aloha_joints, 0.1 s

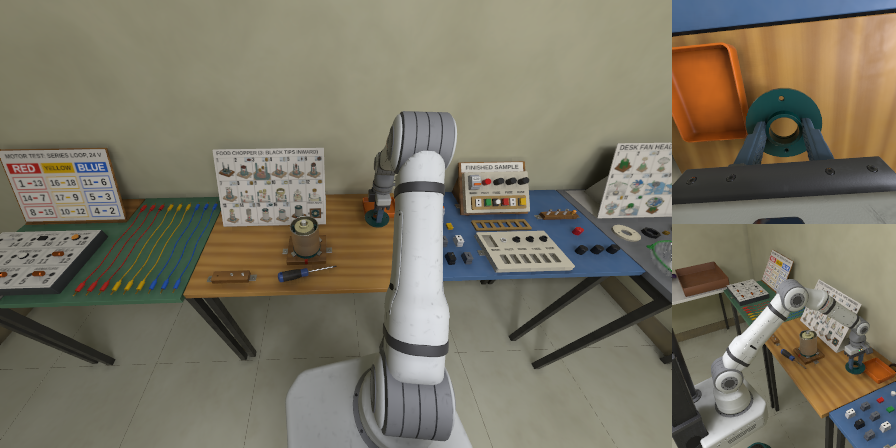R joints 16 42 90 0 48 84, 634 -167 78, 1 0 -100, -98 18 -1, 43. Torso joints 477. Base. Camera 3 133 710, 69 -15 -71, -21 -98 0
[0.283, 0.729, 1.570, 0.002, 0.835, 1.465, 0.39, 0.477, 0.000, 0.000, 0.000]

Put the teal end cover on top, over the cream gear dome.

[0.222, 0.649, 1.621, 0.002, 0.868, 1.527, 0.30, 0.477, 0.000, 0.000, 0.000]
